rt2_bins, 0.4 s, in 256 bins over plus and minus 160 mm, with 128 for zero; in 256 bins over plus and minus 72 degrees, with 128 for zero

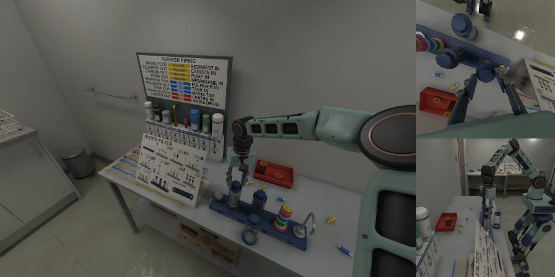R 475 268 203, 0 0 -100, -59 81 0, 51. Base. Camera 0 174 741, 75 37 -55, 44 -90 0

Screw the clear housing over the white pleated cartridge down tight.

0 128 128 128 128 128 128 211 128 128 128
